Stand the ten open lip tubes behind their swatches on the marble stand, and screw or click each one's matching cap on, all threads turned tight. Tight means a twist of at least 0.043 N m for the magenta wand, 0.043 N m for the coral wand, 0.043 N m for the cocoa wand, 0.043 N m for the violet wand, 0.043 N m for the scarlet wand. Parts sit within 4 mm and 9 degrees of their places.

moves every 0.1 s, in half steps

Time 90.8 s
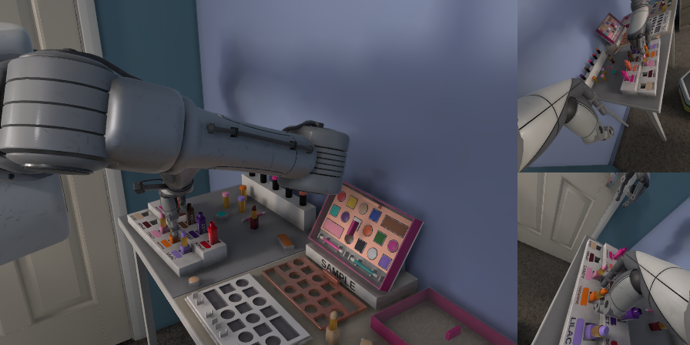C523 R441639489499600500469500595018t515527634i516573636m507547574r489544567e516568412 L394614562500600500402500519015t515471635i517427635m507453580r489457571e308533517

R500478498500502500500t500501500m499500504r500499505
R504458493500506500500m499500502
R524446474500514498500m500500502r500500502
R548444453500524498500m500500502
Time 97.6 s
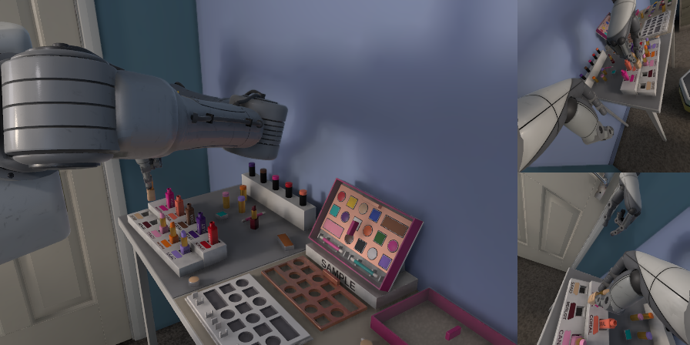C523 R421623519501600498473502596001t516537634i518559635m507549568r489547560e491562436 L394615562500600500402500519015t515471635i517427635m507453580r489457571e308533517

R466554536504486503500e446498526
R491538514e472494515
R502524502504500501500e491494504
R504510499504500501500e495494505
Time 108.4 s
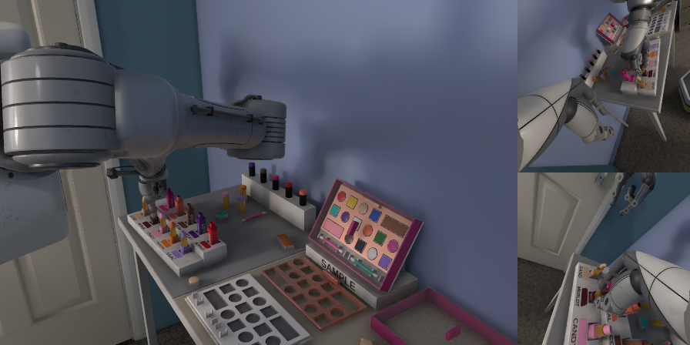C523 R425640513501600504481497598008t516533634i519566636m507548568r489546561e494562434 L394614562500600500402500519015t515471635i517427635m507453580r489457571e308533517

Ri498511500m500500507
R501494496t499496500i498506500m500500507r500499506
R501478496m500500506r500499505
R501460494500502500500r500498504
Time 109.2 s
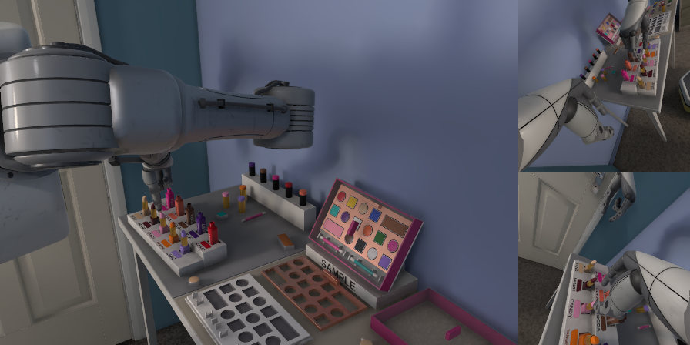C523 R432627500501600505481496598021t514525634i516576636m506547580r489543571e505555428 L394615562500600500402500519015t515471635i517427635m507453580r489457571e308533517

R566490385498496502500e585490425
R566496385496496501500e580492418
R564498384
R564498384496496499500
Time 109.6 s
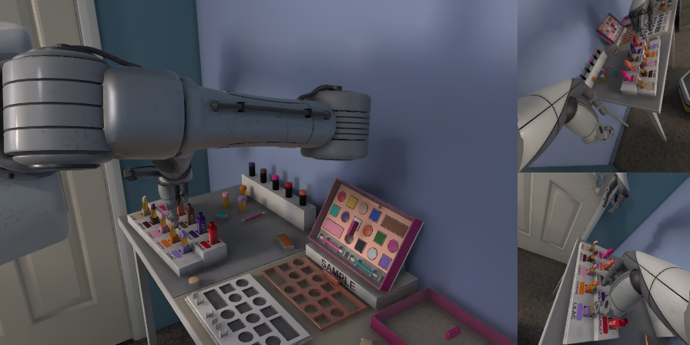C523 R446626476501600504479496598021t514525634i516576636m506547580r489543571e523554410 L394614562500600500402500519015t515471635i517427635m507453580r489457571e308533517

R567500383
R567500383496496499500
R567502383
R566502385498496502500
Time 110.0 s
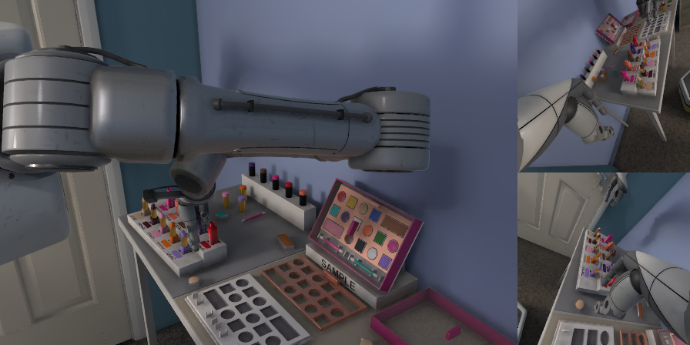C523 R461626451501600503477497597021t514525634i516576636m506547580r489543571e537549386 L394614562500600500402500519015t515471635i517427635m507453580r489457571e308533517

R564504384
R564504384496496499500
R566506385
R566506385498498502500
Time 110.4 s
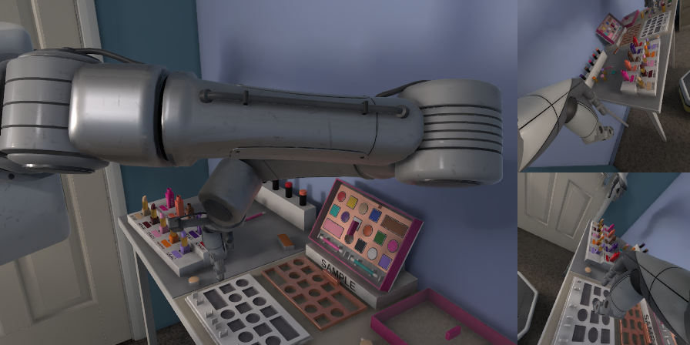C523 R475627427501600502474498597021t514525634i516576636m506547580r489543571e543540357 L394614562500600500402500519015t515471635i517427635m507453580r489457571e308533517

R564508384498496502500
R564508384
R564512386496498501500
R563516390496498501500
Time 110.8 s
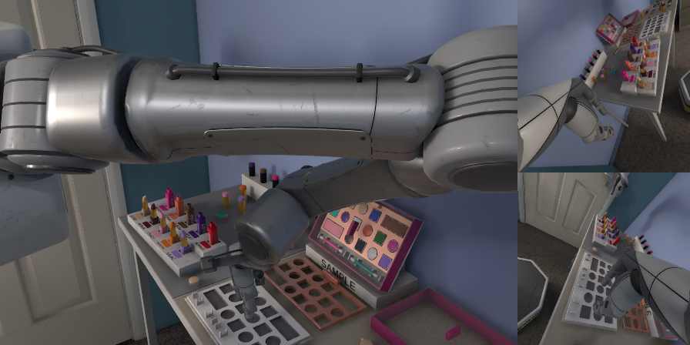C523 R487629405500600501472499596021t514525634i516576636m506547580r489543571e540526328 L394614562500600500402500519015t515471635i517427635m507453580r489457571e308533517

R559520400498496500500
R552524415
R534528442
R519528467
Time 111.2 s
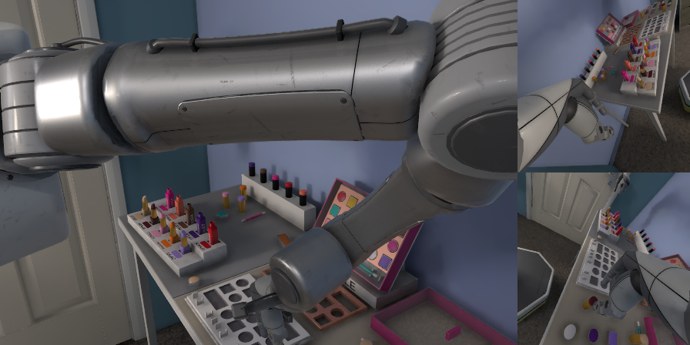C523 R498635387500600501471499596021t514525634i516576636m506547580r489543571e534517317 L394614562500600500402500519015t515471635i517427635m507453580r489457571e308534517

R507520485
R501510496
hold
R498500498
hold
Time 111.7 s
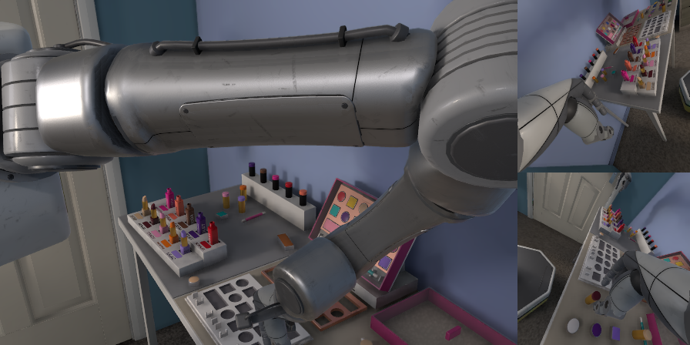C523 R499637386500600500471500596021t514525634i516576636m506547580r489543571e535519317 L394614562500600500402500519015t515471635i517427635m507453580r489457571e308533517

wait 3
R498500500
hold
R498500500
hold
hold
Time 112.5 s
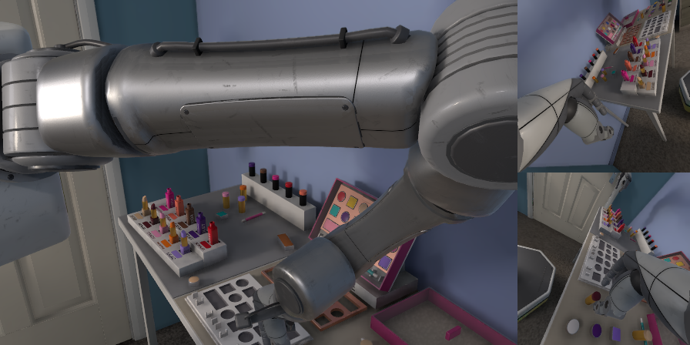C523 R498637386500600500471500596021t514525634i516576636m506547580r489543571e535519317 L394614562500600500402500519015t515471635i517427635m507453580r489457571e308533517

R498514500t501502500i500498500
R498528500t501505500i500495500
R498532498t501505500i500495500
R498526498500500500500t501505500i500494500
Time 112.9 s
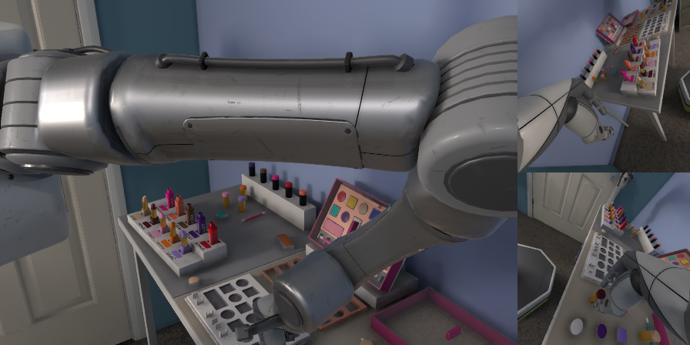C523 R498643386500600500471500596014t515529634i517572636m506547580r489543571e536524317 L394614562500600500402500519015t515471635i517427635m507453580r489457571e308533517

R498514498t501504500i500494500
Rt501504500i500494500
Rt500504500i500494500
Rt500504500i500494500
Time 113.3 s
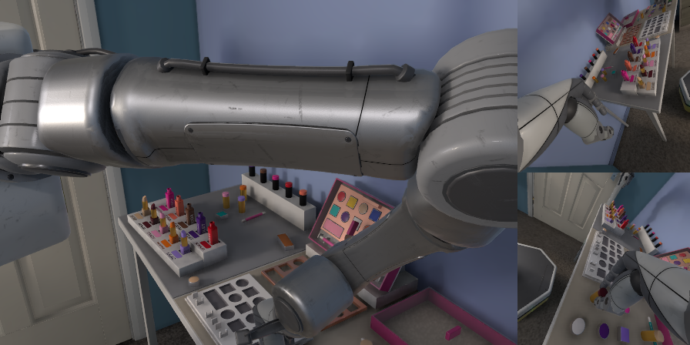C523 R498644386500600500471500596007t516533634i517566636m506547580r489543571e536526317 L394614562500600500402500519015t515471635i517427635m507453580r489457571e308533517

R500500498t500500499i500498500
R500498498t500507498i501493497m500500499r500500499
R498486498t501513496i502487495m500500496r500500497
R496470501t502518495i503484494
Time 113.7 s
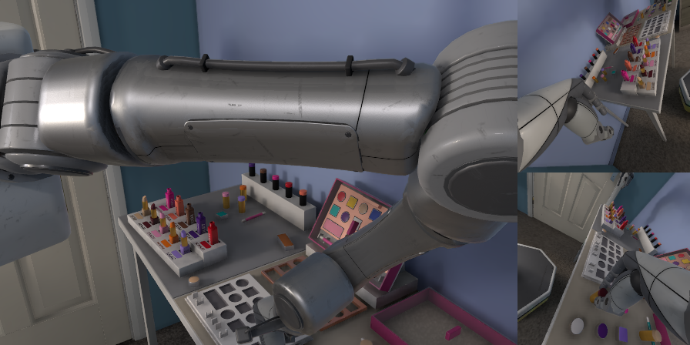C523 R498642386500600500471500596006t516533634i517564635m506548578r489543569e535525317 L394614562500600500402500519015t515471635i517427635m507453580r489457571e308533517

R489444516t502518495r500500497
R476426538t502517495m500500497r500500497
R460432565t501517495m500500497r500500497e514478544
R445446589t501517494i502484494m500500497r500500497
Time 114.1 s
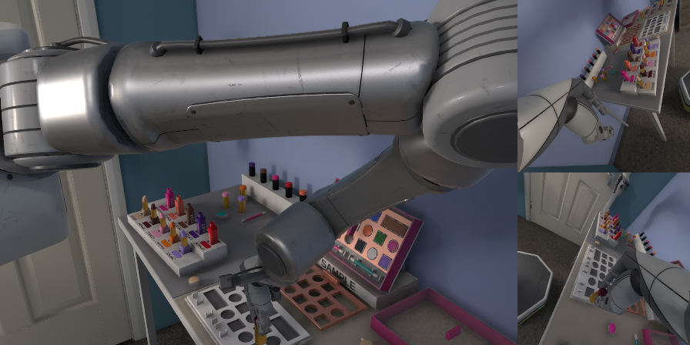C523 R493629394500600500471500596005t516534634i518564635m506548575r489543566e536517321 L394614562500600500402500519015t515471635i517427635m507453580r489457571e308533517

R438462602t501517494m500500497r500501497
R435474607t501517494m500500497r500501497
R433480609t502516495m500500497r500501497
R433484607t502516495m500500497r500501498
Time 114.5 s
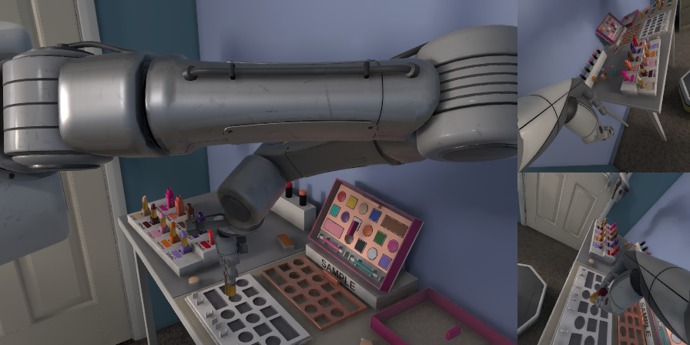C523 R478623421500600499471501596005t516535634i517564635m507548571r489544562e543527344 L394614562500600500402500519015t515471635i517427635m507453580r489457571e308533517

R433488609t502516495m500500497e503544646
R433490609t502516495m500500497r500502499
R433492609t502516495m500501498
R435494609t502516495
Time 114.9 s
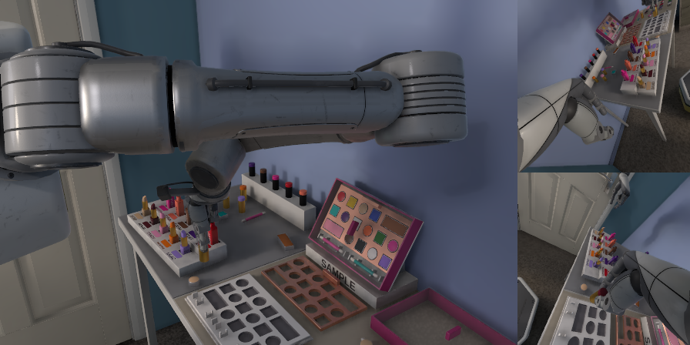C523 R464621445500600499471501596005t516535634i517564635m507548568r489546561e541536376 L394615562500600500402500519015t515471635i517427635m507453580r489457571e308533517

R435496609t502516495
R435498607t501516495
R435498607t501516495
R435498607t501516495
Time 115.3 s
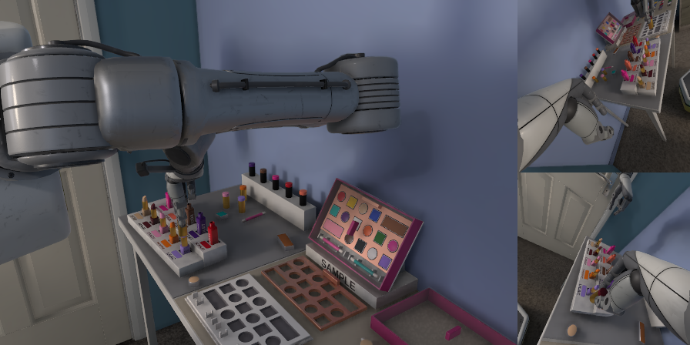C523 R449620469500600499471501596006t516535634i517564635m507549568r489546560e531541402 L394615562500600500402500519015t515471635i517427635m507453580r489457571e308533517

R435498609t501516495
R435498609t501516495
R437500610t501516495
R437500608t501516495
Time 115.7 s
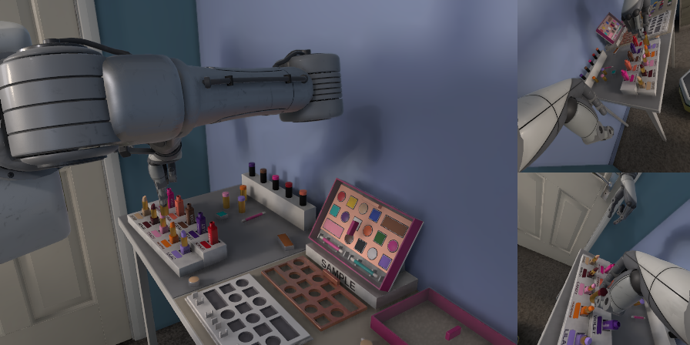C523 R435620494500600499471501596006t516535634i517564635m507549568r489546560e515542423 L394615562500600500402500519015t515471635i517427635m507453580r489457571e308533517

R440500602t501516495
R449500592t501516495
R464502564t501516495
R480502539t501516495
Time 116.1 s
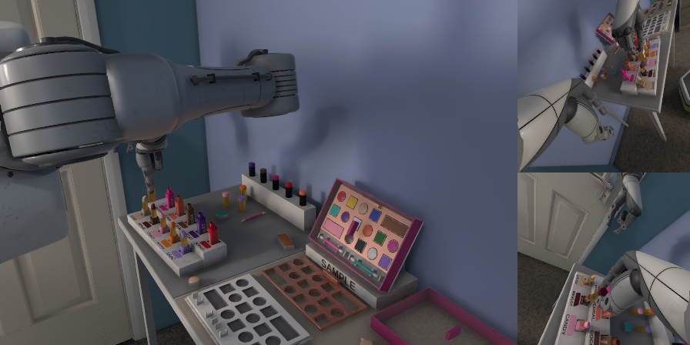C523 R424621511500600499471501596006t516535634i517564635m507549568r489546560e499544436 L394615562500600500402500519015t515471635i517427635m507453580r489457571e308533517

R494504517t501516495
R502504502t501516495
R502502498t501516495
Rt501516495
Rt501516495
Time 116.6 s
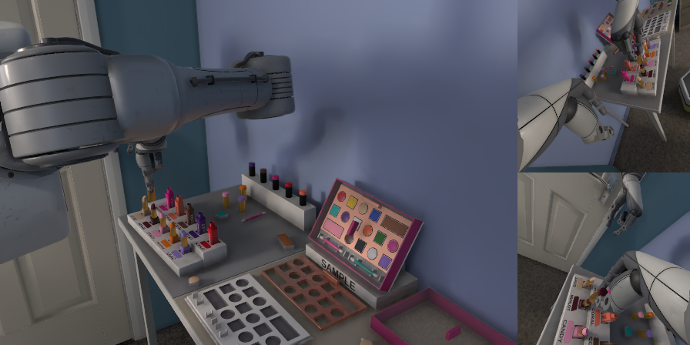C523 R424622513500600500471500596006t516535634i517564635m507549568r489546560e497545437 L394614562500600500402500519015t515471635i517427635m507453580r489457571e308533517

Rt501516495
Rt501516495
Rt501516495
R503498495t501516495
Rt501516495
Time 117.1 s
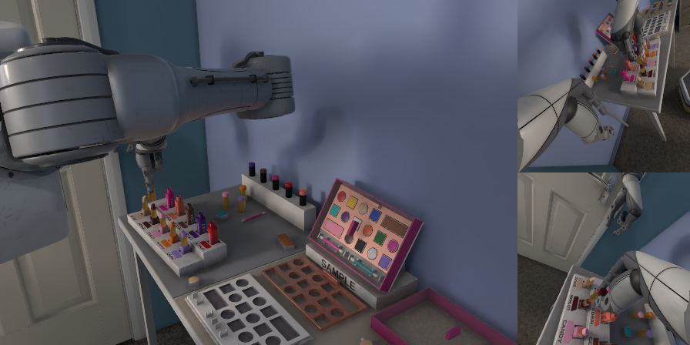C523 R424622513500600500471500596006t516535634i517564635m507549568r489546560e497545437 L394614562500600500402500519015t515471635i517427635m507453580r489457571e308533517

Rt501516495
Rt501516495
Rt501516495
Rt501516495
R499500496t501517495
R497504495502500500500t501517495
R497510495504500499500t501517495
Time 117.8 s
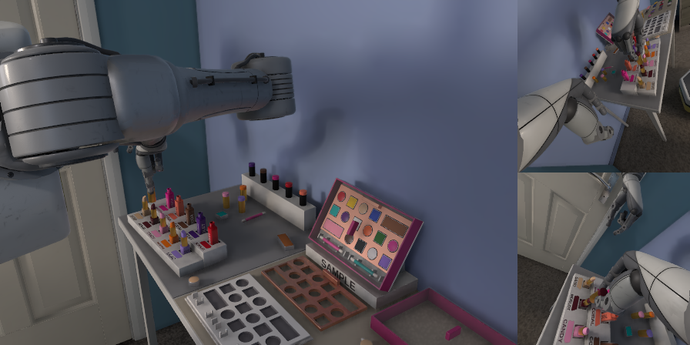C523 R424623512500600501471499596006t516534634i517564635m507549568r489546560e497545436 L394614562500600500402500519015t515471635i517427635m507453580r489457571e308533517

R499514496t501517495
R499518496t501517495
R501522496t501517495
R500524498t501517495
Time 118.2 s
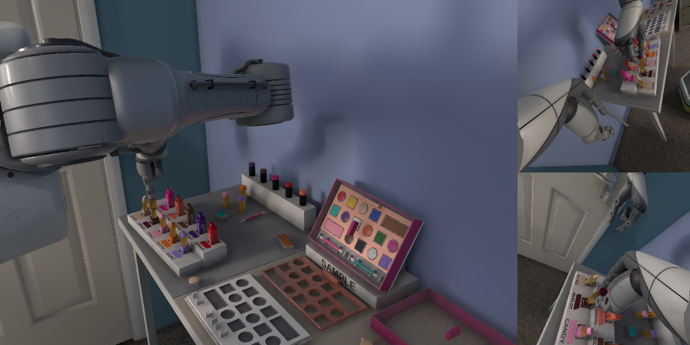C523 R424627512501600502471499596006t516534634i517564635m507549568r489546560e497548436 L394614562500600500402500519015t515471635i517427635m507453580r489457571e308533517

R500526498t501517494
R499520496t501517494
R499508496t501517494
Rt501516495
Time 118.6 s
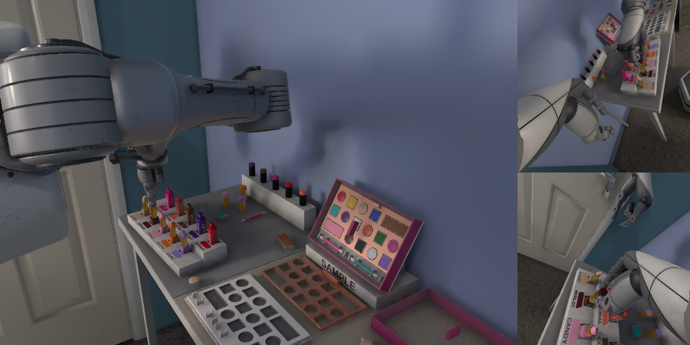C523 R424631512501600502471499596006t516535634i517564635m507549568r489546560e496550436 L394614562500600500402500519015t515471635i517427635m507453580r489457571e308533517

Rt501516495
Rt501516495
R500502498t500508498i501492498
R500510498500498500500t500501500i500499500
R499512496500496500500t500499500i500501500
hold
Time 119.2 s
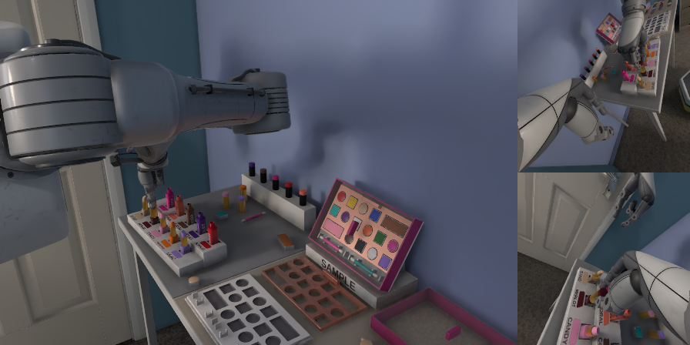C523 R424633512501600502469499595008t516533634i517565636m507549568r489546560e495551436 L394614562500600500402500519015t515471635i517427635m507453580r489457571e308533517

R501500496t500499499i500501499
hold
Rt499496500i499504500
hold
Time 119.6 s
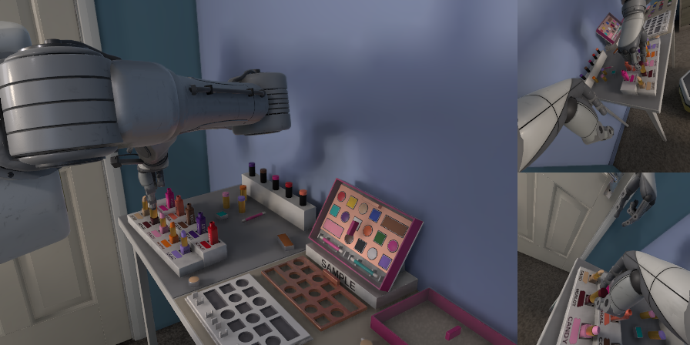C523 R424633512501600502469499595010t515532633i517567635m507549568r489546560e495552436 L394614562500600500402500519015t515471635i517427635m507453580r489457571e308533517

R501492496500502500500i500504500m500499502r500499502
R501480496t500499500i500503500m500501504r500498505
R500472502500502500500m500500505r500499506
R496472511m500497506r500499506
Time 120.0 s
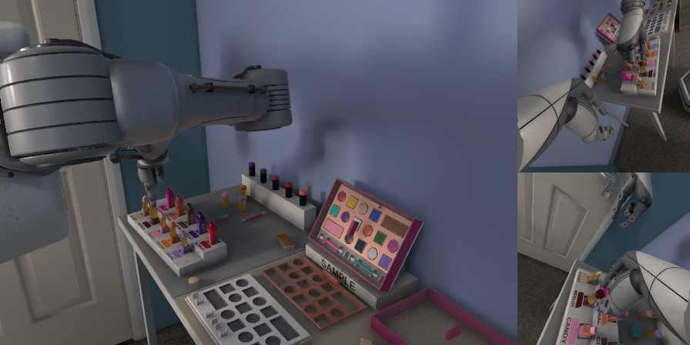C523 R424631512500600501470499595015t515529634i516571635m507549571r489545564e496549436 L394614562500600500402500519015t515471635i517427635m507453580r489457571e308533517

R492480519498500502500m500498507r500499506
R492494521
R494508517m500501504
R497518505
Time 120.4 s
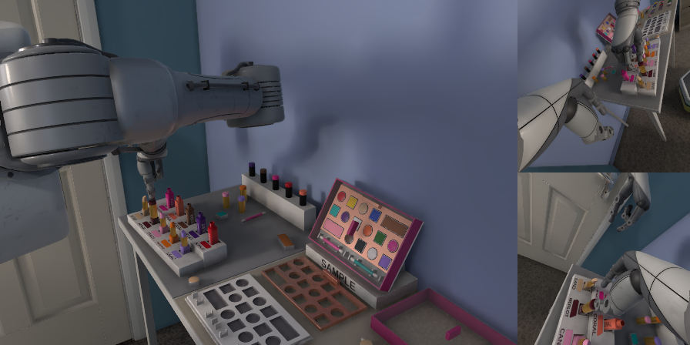C523 R423628517500600500470500595014t515529634i516572635m507547578r489544570e492549438 L394615562500600500402500519015t515471635i517427635m507453580r489457571e308533517

R498520498m500500502r500500501
R503526496t500500501
R503528496
R502528498
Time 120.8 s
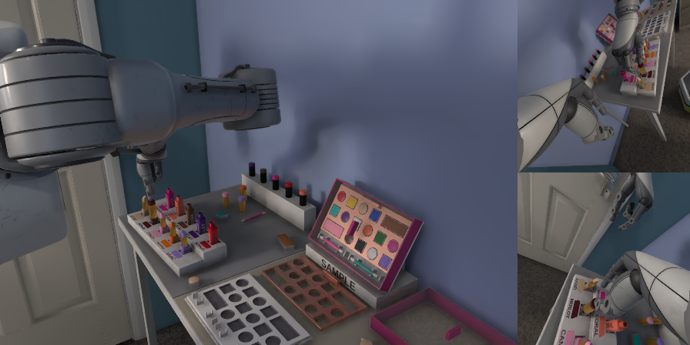C523 R422630517500600499470501595012t516531633i516572635m507547580r489544571e491550439 L394614561500600500402500519015t515471635i517427635m507453580r489457571e308533517

R504518499
R504500499t499496502e505508497
R506490489t499496502
R511492467
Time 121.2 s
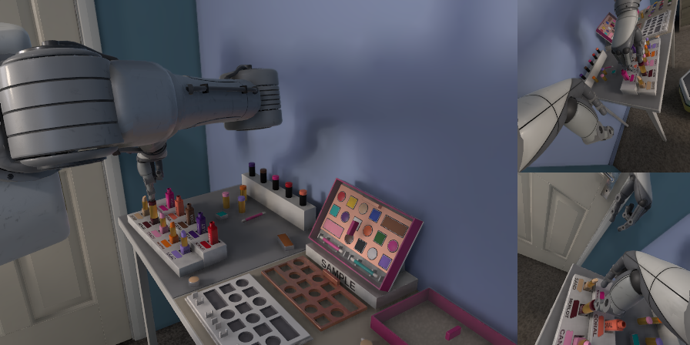C523 R423629517500600499470501595014t515529634i516572635m507547580r489544571e493550438 L394615562500600500402500519015t515471635i517427635m507453580r489457571e308534517

R512496462
R505504475t500501499
R500506490
hold
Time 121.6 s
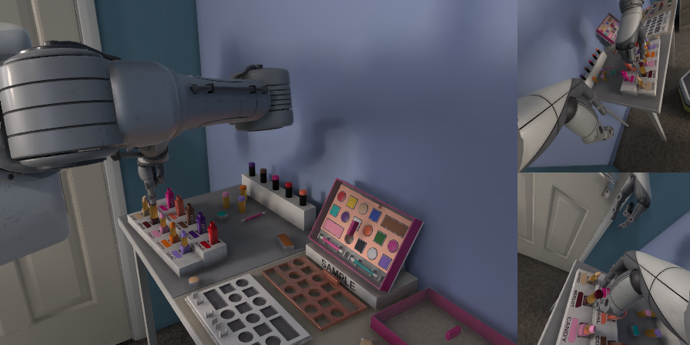C523 R424630512500600500470500595014t515529634i516572635m507547580r489544571e496550436 L394614562500600500402500519015t515471635i517427635m507453580r489457571e308533517

hold
hold
hold
R501512496t501503500i500497500
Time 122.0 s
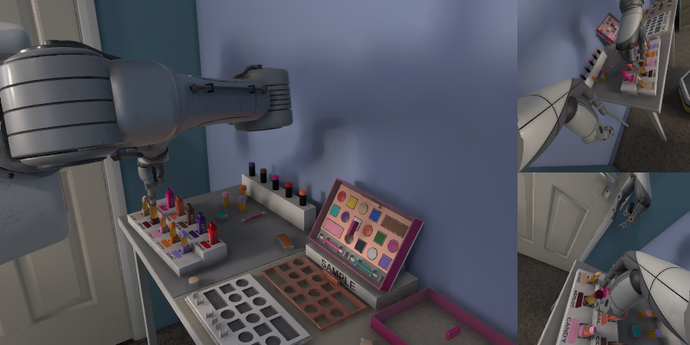C523 R424630512500600500470500595014t515529634i516572635m507547580r489544571e496550436 L394614562500600500402500519015t515471635i517427635m507453580r489457571e308533517

R500524498t501504500i500496500
R498520500i500496500
Rt500503500i500495500
R501500496t500503500i500495500
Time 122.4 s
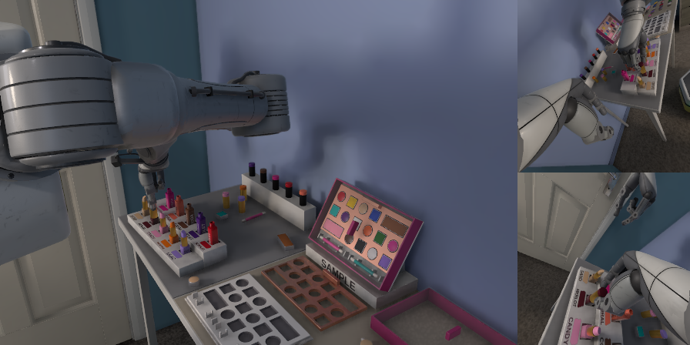C523 R424634513500600500470500595009t516533634i517569635m507547580r489544571e495552436 L394614562500600500402500519015t515471635i517427635m507453580r489457571e308533517

Rt500503500i500495500
Rt500501500i500499500
Rt500506498i501494498m500500499r500500499
R500492498t501511497i502489496m500500497r500500497
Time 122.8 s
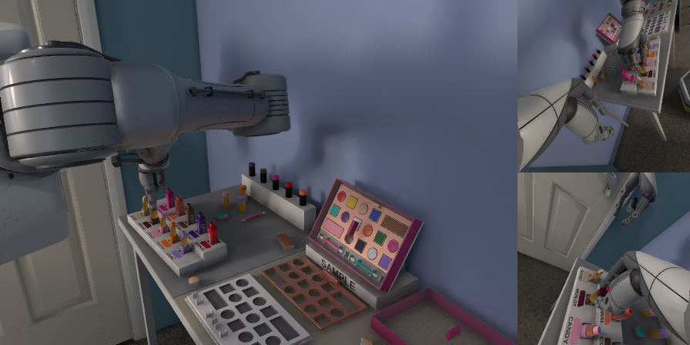C523 R424634512500600500470500595007t516533634i517566636m507547580r489544571e495552436 L394614562500600500402500519015t515471635i517427635m507453580r489457571e308533517

R501488496t501514496i502486495
R499490496t501513496m500500496r500500497
Rt501514496m500500497r500500497
Rt501514496m500500497r500500497
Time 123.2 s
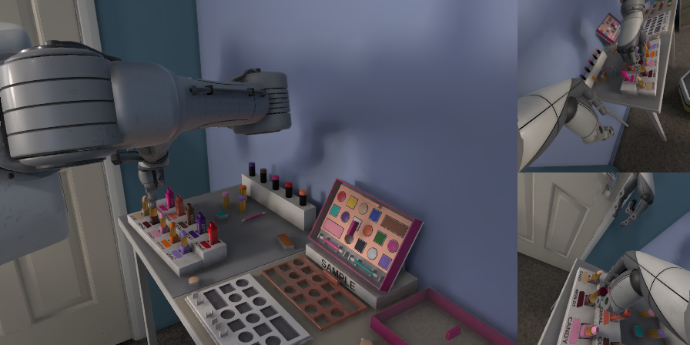C523 R424632512500600500470500595005t516534634i517564635m507547576r489544568e496551436 L394614562500600500402500519015t515471635i517427635m507453580r489457571e308533517

Rt501514496m500500497r500500497
Rt501511497i502490497
R501504496t500504499i500497499m500500501r500500501
R501508496500498500500t500499500i500501500
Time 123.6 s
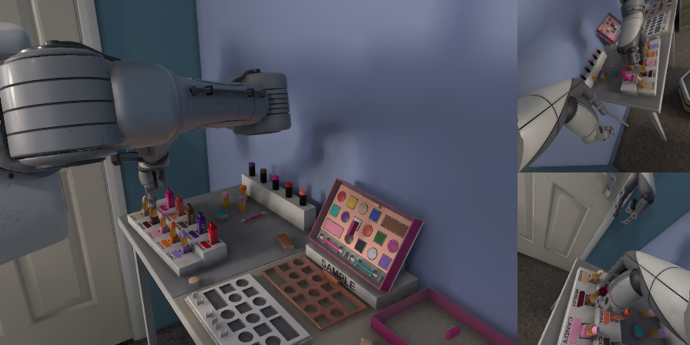C523 R424633512500600500470500595006t516534634i517565635m507547574r489544566e495551436 L394614562500600500402500519015t515471635i517427635m507453580r489457571e308533517

hold
R500500498t500499500
Rt500499500i500501500
Rt500497500i500503500
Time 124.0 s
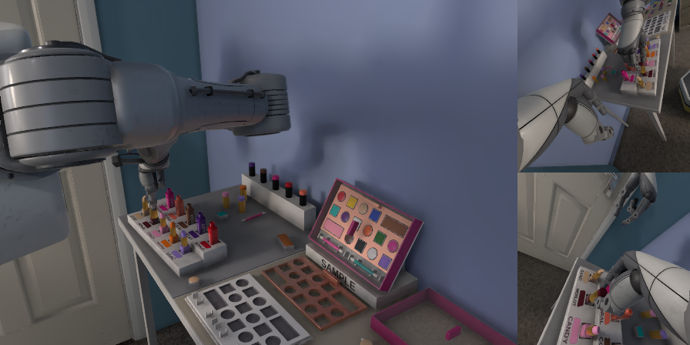C523 R424634512500600500469500595009t516532634i517567635m507547575r489544567e495552436 L394614562500600500402500519015t515471635i517427635m507453580r489457571e308533517

Rt499493500i499509500m500500502r500500502
Rt499493500i499509500r500500503
Rm500500502r500500504
R499494496m500500502
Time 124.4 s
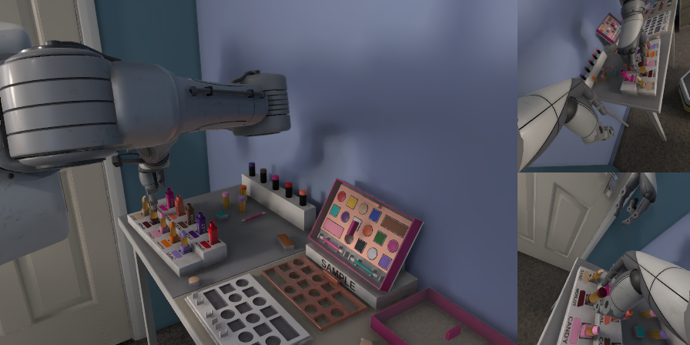C523 R424634512500600500469500595019t514526634i516575635m507547577r489544569e495552436 L394614562500600500402500519015t515471635i517427635m507453580r489457571e308533517

R499478496m499500502
R504458499500504500500m499500502
R531448510500512500500m500500502
R561448523500520500500
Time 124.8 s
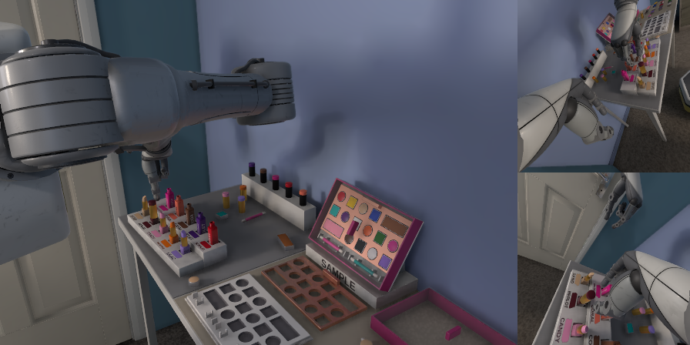C523 R429625514500600500475500597021t514525634i516576635m507547580r489544571e497547436 L394614562500600500402500519015t515471635i517427635m507453580r489457571e308533517

R591466533500528500500m500500501
R612486543500536500500
R617498546500538500500e515508489
R619504547500538498500e508516491
